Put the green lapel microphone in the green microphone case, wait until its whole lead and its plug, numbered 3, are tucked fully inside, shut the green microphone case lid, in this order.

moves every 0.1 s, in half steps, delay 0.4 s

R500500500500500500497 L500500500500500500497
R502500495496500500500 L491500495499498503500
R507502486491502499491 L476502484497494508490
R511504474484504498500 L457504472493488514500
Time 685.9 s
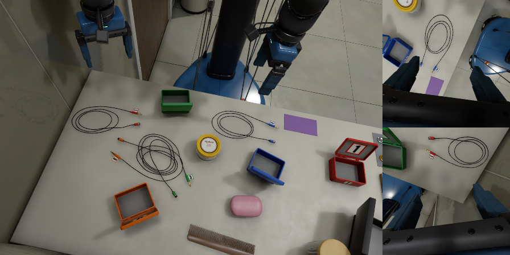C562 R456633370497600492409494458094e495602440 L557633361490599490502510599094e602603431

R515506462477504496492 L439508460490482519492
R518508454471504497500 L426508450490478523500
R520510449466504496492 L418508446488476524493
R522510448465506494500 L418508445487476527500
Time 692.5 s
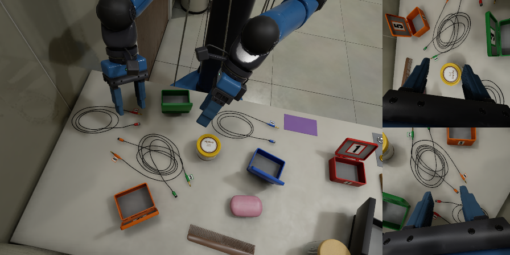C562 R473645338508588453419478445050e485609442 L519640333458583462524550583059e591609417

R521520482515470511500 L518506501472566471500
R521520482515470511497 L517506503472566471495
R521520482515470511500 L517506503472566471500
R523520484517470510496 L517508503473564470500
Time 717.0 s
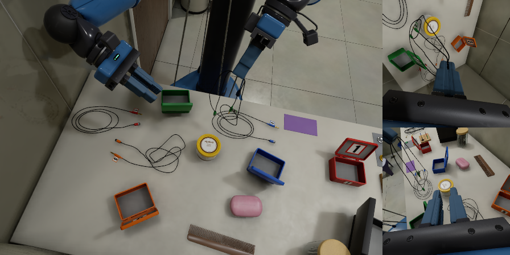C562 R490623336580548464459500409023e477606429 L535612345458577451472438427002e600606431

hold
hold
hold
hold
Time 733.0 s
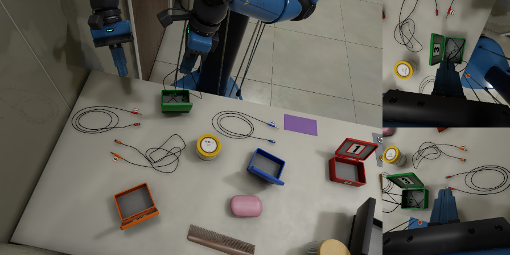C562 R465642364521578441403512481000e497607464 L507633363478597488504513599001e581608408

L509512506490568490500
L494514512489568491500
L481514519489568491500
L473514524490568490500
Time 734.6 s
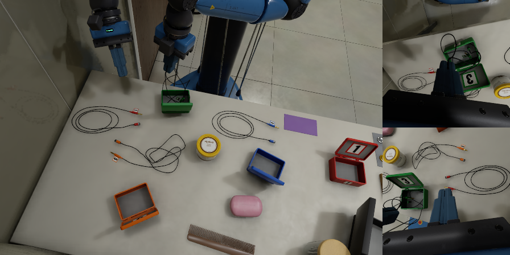C562 R464642364521578441403512481000e497607464 L496647376488599493579505440002e576608408

L558520468497564492500
L553520461497562492500
L535520467495562494500
L514522478495562494500
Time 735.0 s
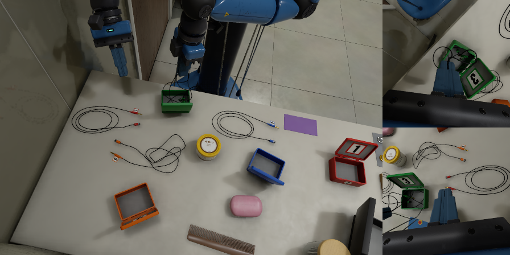C562 R465642364521578441403512481000e497607464 L507652375490599495534498406002e584609411

L501524484496562495500
L497524485496562498500
L495520489496562498500
L488516494496560498500
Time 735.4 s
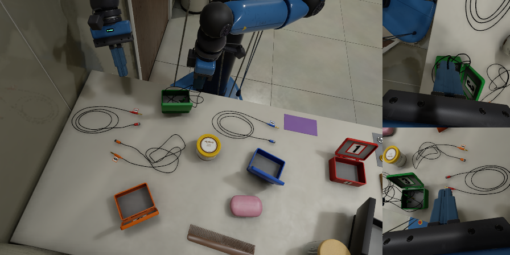C562 R465642364521578441403512481000e497607464 L517656368493600497487496401002e588609413

L471512494496560498500
L451508494496560498500
L433506492496558498500
L423504492496554498500
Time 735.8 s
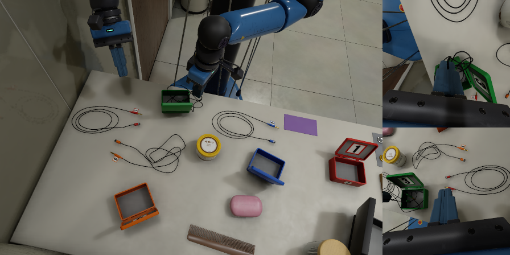C562 R465642364521578441403512481000e497607464 L517661365494600497442494419002e586609412

L449502495497532500500
L484500499
hold
L504498502501500502500
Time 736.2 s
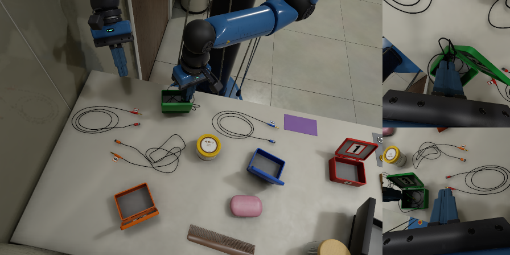C562 R465642364521578441403512481000e497607464 L507664363494600497412494453002e578608407

hold
hold
L499500498
hold
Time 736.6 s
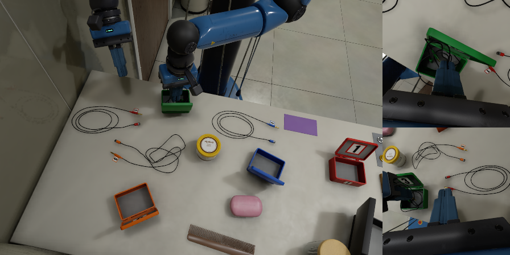C562 R464642364521578441403512481000e496607464 L500664363494600496406493466002e573607404

hold
hold
hold
hold
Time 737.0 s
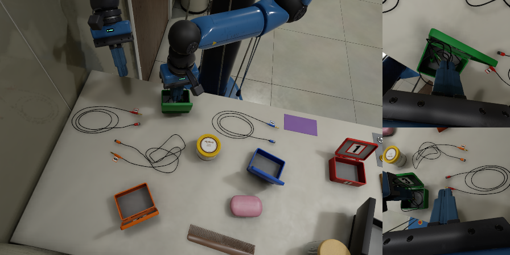C562 R465642364521578441403512481000e497607464 L500664363494600497406493466002e573607404

hold
hold
hold
hold
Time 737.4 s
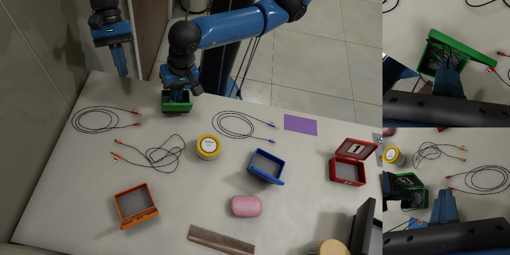C562 R465642364521578441403512481000e497607464 L501664363494600497406493466002e573607404

hold
hold
hold
hold
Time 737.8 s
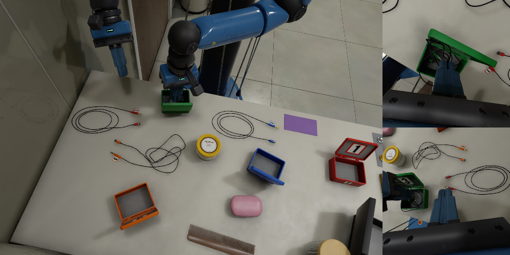C562 R465642364521578441403512481000e497607464 L501664363494600497406493466002e573607404

R494500505501500504500
R485502511503500510500 L497498500500502500500
R478504514503500515500 L488496497499508498500
R473504517504500519500 L476492495499514498500
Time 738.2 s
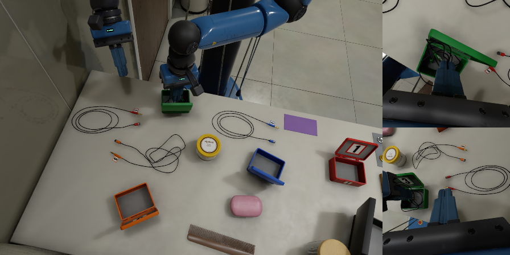C562 R465642364521578441403512481000e497607464 L501664363494600497406493466002e573607404

R475504516503500518500 L468490494497518500500
R481504511502500513500 L463490493498522501500
R489502505 L463490493500522500500
L461490491499522498500
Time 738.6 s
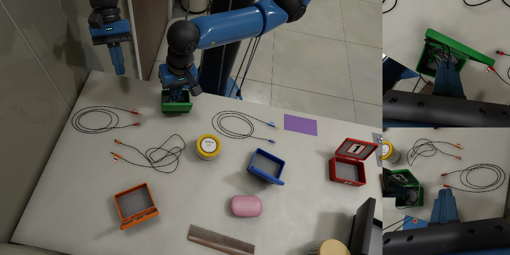C562 R462643366516580443402506481000e497607465 L499664362494600497405493469002e572607404

L461492491497520500500
L463492493498518501500
L466492495500518500500
L469494495500516500500
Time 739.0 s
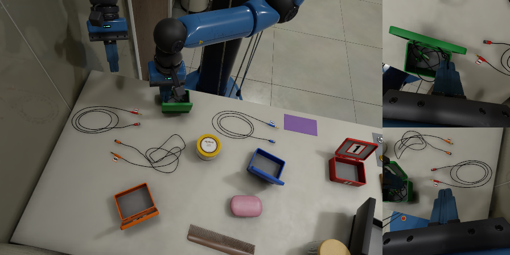C562 R458644369508583444402496481000e498606466 L492662361494600497402494484002e565605401

L483496497
hold
hold
hold
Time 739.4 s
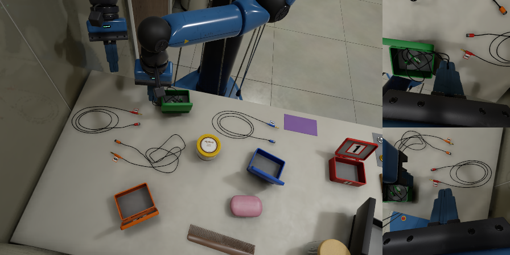C562 R457644369508583444402496481000e498606466 L483660359494600497400494499002e558602397

L500500500
hold
L500500500499502498500
hold
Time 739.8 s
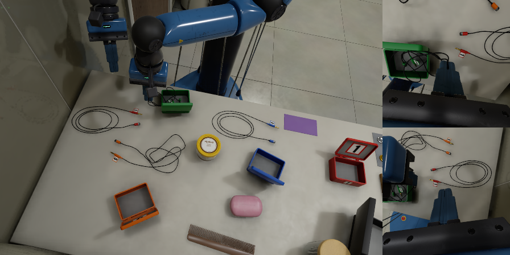C562 R457644369508583444402496481000e498606466 L481660359494600497400494502002e556602397

L500498500
L506498501498504501500
L524500502498518501500
L541500505499530498500
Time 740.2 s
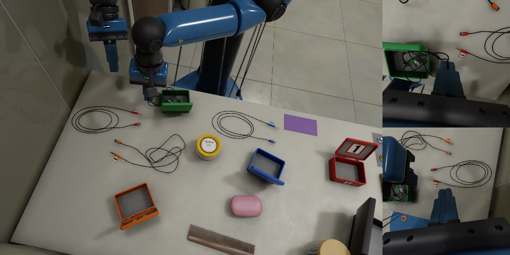C562 R458644369508583444402496481000e498606466 L481660359494600497400494503002e556602397

L546500506499532498500
L549500506499532498500
L555500507499534498500
L557502508497534500500
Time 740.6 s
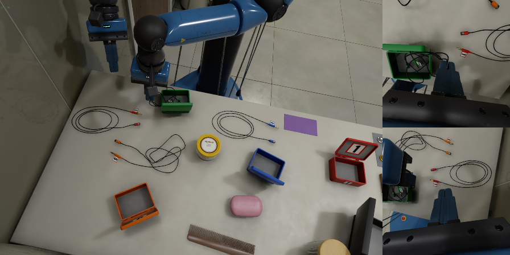C562 R457644369508583444402496481000e498606466 L483660359494600496401494509002e558603398

L556502509497530500500
L545502511499522498500
L521506515500506497500
L497508520502488499500
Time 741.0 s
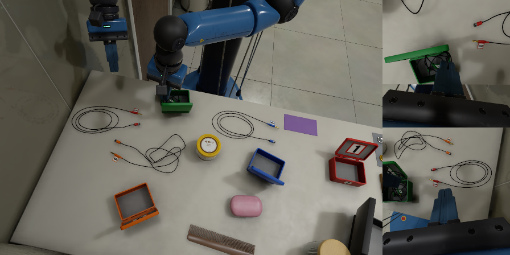C562 R458644369508583444402496481000e498606466 L495660360494600497406495534002e568606401

L480510527501474502500
L475512530501470502500
L482512526500482500500
L491510519
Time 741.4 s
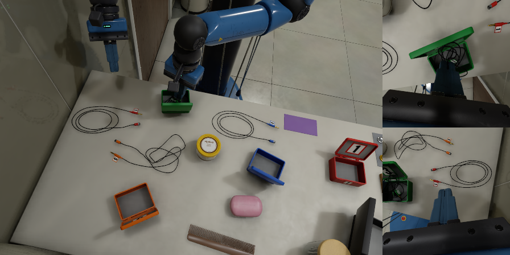C562 R458644369508583444402496481000e498606466 L504660363494600497412496548002e576608405

L496510515501504502500
L498512511500508500500
L498512504500506500500
L498512497
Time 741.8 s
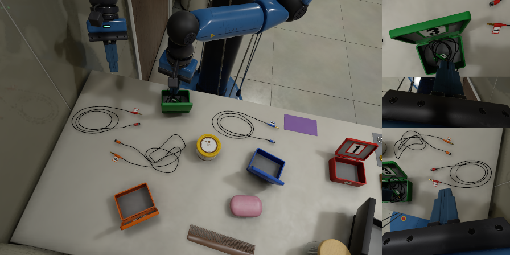C562 R457644369508583444402496481000e498606466 L499663369494600496405496532002e575608406

L498514487
L500514480
L499514478500498500500
L500514480
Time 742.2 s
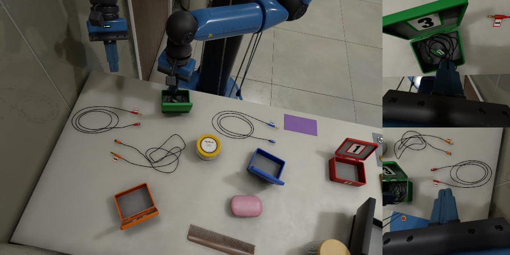C562 R458644369508583444402496481000e498606466 L499666371494600497407496536002e575608407

L501512484
L499512488500502500500
L499510491500504500500
L500510493
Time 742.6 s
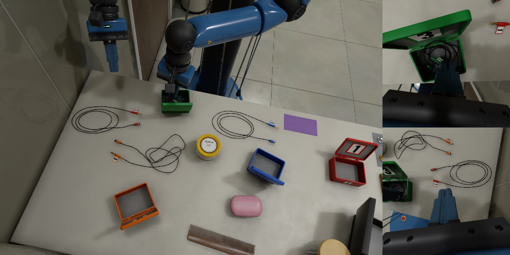C562 R458644369508583444402496481000e498606466 L499669367494600497406495535002e573607405

L498508494498502501500
L496506495498504501500
L498504497499504498500
hold
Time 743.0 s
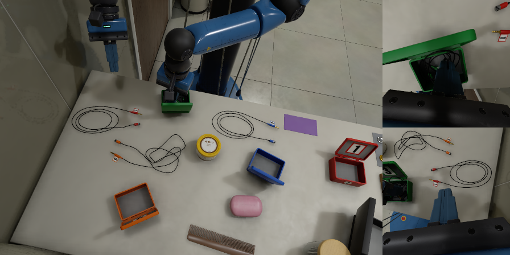C562 R458644369508583444402496481000e498606466 L498672364494600497407496536002e572607404

L499500498500502500500
hold
hold
hold
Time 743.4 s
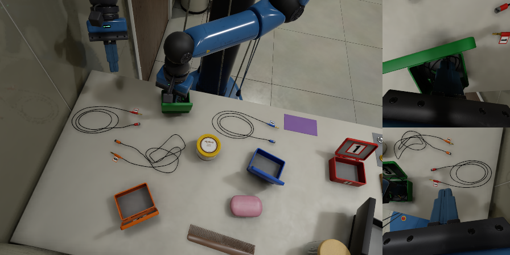C562 R458644369508583444402496481000e498606466 L498673363494600497408496538002e571607404

L501498502500500500515
L501498502500500500511
L500500500
hold
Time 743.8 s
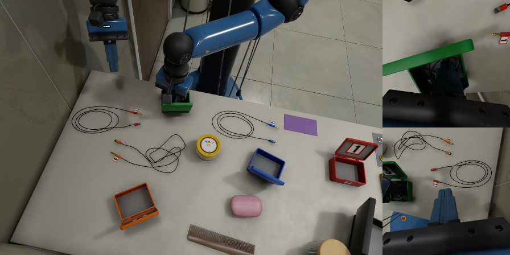C562 R458644369508583444402496481000e498606466 L498673363494600497408496539002e571607403

hold
hold
hold
hold
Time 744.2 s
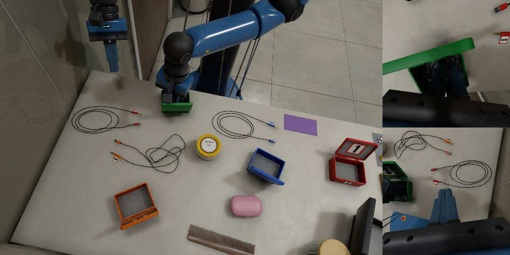C562 R458644369508583444402496481000e498606466 L498673363494600497408496539017e571607403

L501486502
L501472502
L502466503
L505466506498500501500
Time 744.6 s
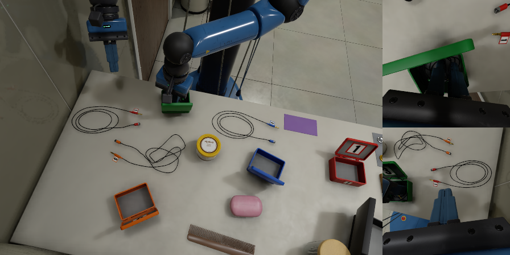C562 R458644369508583444402496481000e498606466 L498673363494600497408496539013e571607403

L505474506491496504500
L506482508481492509500
L505488511475492510500
L507490512472490513500
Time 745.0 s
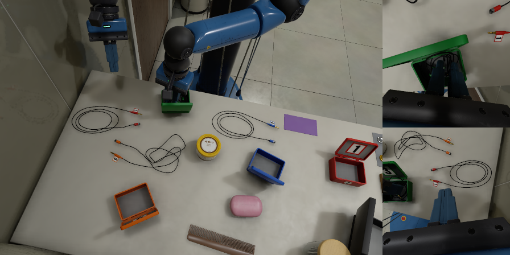C562 R458644369508583444402496481000e498606466 L498668363494600497408496539013e572607404

L507490512471490514500
L507490512471490514500
L505492511474492512500
L504494509481494509500
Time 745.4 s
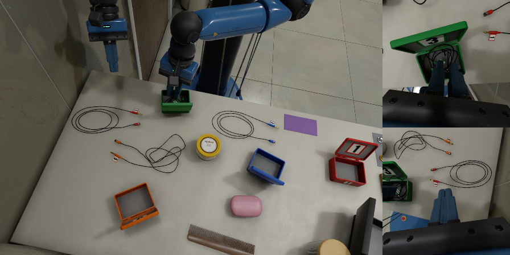C562 R457644369508583444402496481000e498606466 L499664365489598484407495536013e578608408

L502496506489496505500
hold
hold
hold
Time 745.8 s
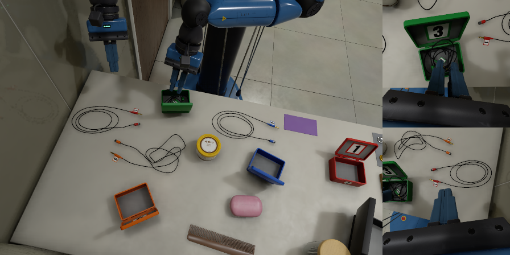C562 R458644369508583444402496481000e498606466 L501662368481591462405493530013e588609413

L505506494510490493500
L513512488519482486500
L515516484524476482500
L514518482529472479500
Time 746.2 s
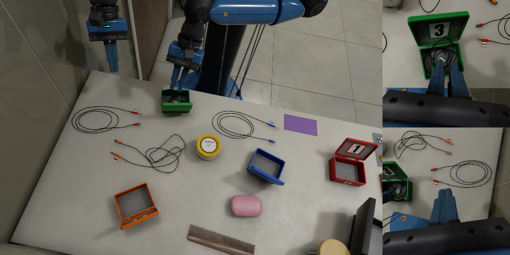C562 R458644369508583444402496481000e498606466 L501661369480588457405492529013e590609413

L514518485529470479500
L515518487526472481500
L510520490518484487500
L506522491508494494500
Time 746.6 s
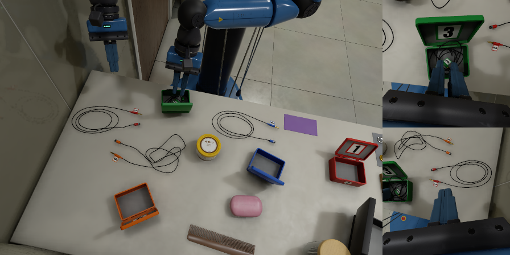C562 R458644369508583444402496481000e498606466 L503664366492594467401498516013e584609411

L504526495
L500524497
L500514500
L500504500
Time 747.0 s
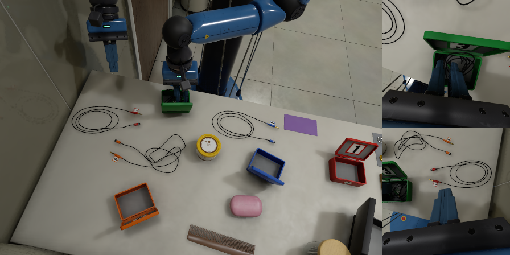C562 R457644369508583444402496481000e498606466 L506669363511598486401510498013e572607405

hold
hold
L500500500500500500496
hold
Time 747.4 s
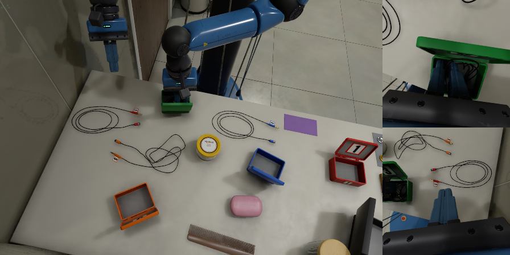C562 R458644369508583444402496481000e498606466 L506673362511598486401511498013e572607405

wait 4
L500498500500500500497
hold
L500500500500500500497
hold
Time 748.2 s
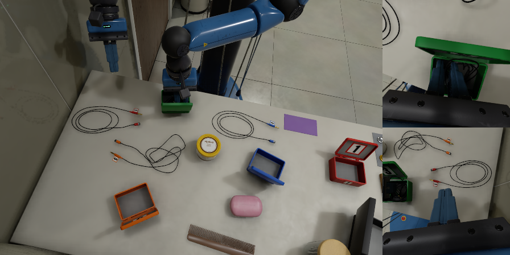C562 R458644369508583444402496481000e498606466 L506673362511598486401511498008e572607405

hold
hold
hold
hold
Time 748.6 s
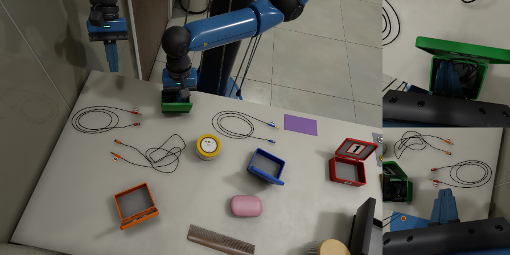C562 R458644369508583444402496481000e498606466 L506673362511598486401511498000e572607405

hold
hold
hold
hold
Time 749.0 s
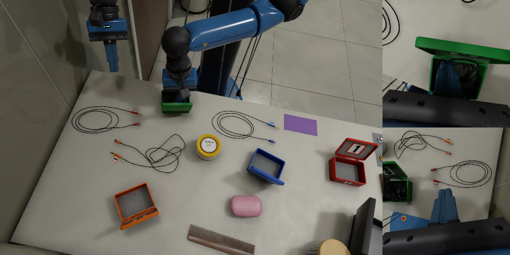C562 R458644369508583444402496481000e498606466 L506673362511598486401511498000e572607405

hold
hold
L495486504502482503500
L490474507504466505500
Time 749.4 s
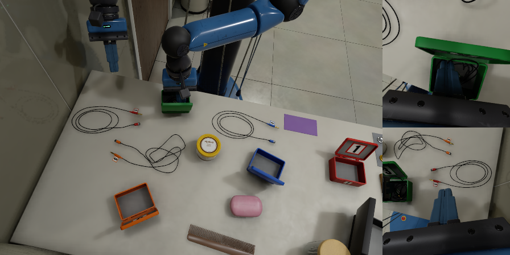C562 R458644369508583444402496481000e498606466 L506673362511598486401511498000e572607405

L490476510505458506500
L489482513506452508500
L493488510504450509500
L495494506504452509500
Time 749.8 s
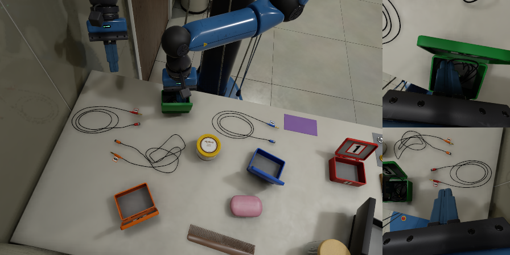C562 R458644369508583444402496481000e498606466 L506672363511599488401510492000e571607405

L496498508505452511500
L496498508505450511500
L496500508504450509500
L496500508504452509500
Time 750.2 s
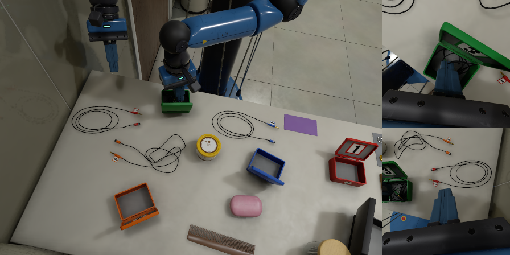C562 R457644369508583444402496481000e498606466 L504668365508600494409505458000e571607404

L496500508504452509500
L495500506504450512500
L496502505504450512500
L496502505504452509500
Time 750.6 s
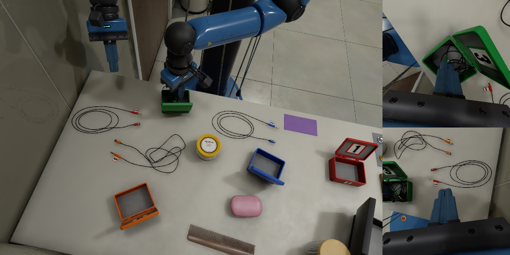C562 R458644369508583444402496481000e498606466 L503667367501600500431501427000e573607405

L495502504505454506500
L497504502502454503500
L498512501501454492500
L499518498502456479500
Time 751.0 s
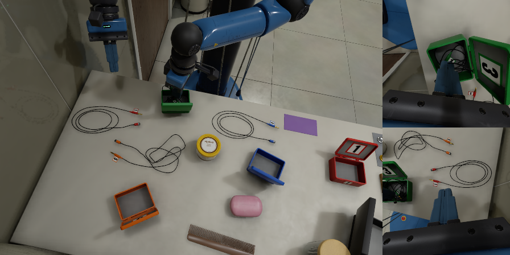C562 R457644369508583444402496481000e498606466 L502668368492600502463499407000e576608406

L501520494503458473500
L500520493503462473500
L499512496501478484500
hold
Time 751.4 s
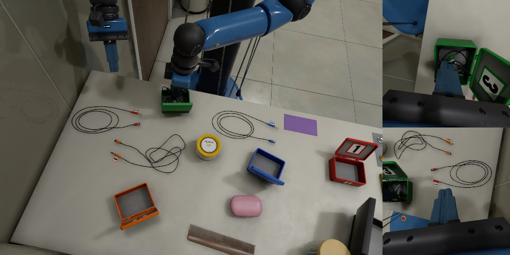C562 R458644369508583444402496481000e498606466 L501669369491600501499501400000e576608406

hold
L503498500500500500500
hold
hold
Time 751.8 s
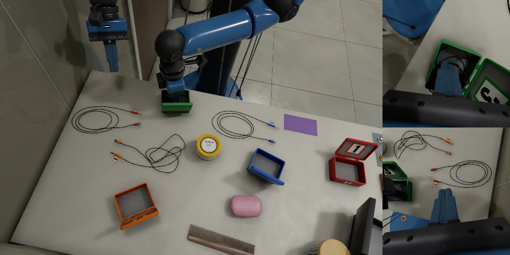C562 R457644369508583444402496481000e498606466 L501673367508600502525500403000e567606402

hold
hold
hold
hold
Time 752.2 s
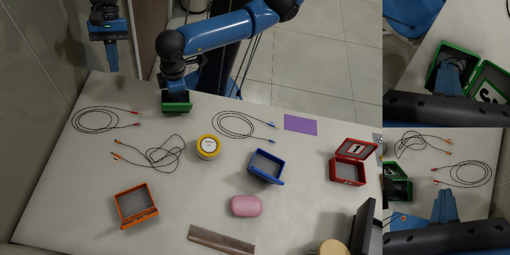C562 R458644369508583444402496481000e498606466 L501673368509600502525500403000e567606402

hold
hold
hold
L500500500500500500514
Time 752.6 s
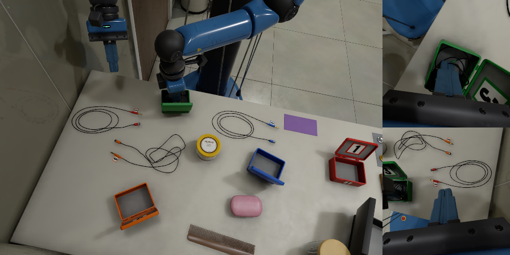C562 R457644369508583444402496481000e498606466 L501673367509600502525500403000e567606402

L500500500500500500511
hold
hold
hold
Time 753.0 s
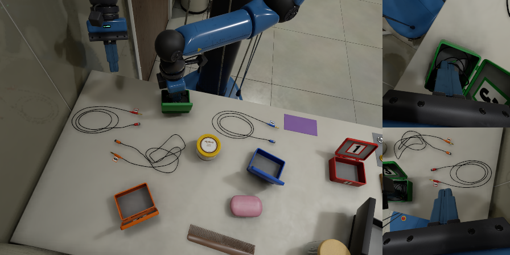C562 R458644369508583444402496481000e498606466 L501673367509600502525500403000e567606402

hold
hold
hold
hold
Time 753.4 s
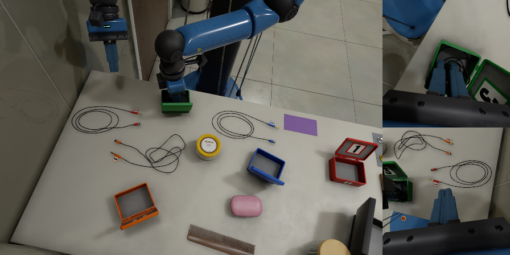C562 R458644369508583444402496481000e498606466 L501673367509600502525500403011e567606402

hold
L500486500
L497472500
L498468501
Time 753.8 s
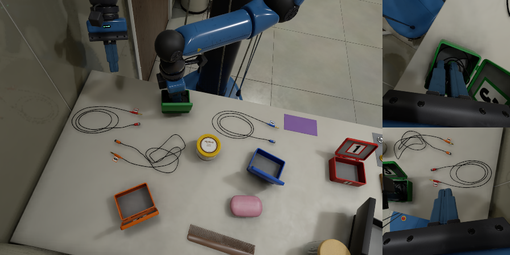C562 R458644369508583444402496481000e498606466 L501673367509600502525500403011e567606402

L501468504500504500500
L504476505494522499500
L504488502488542497500
L506494501484554495500
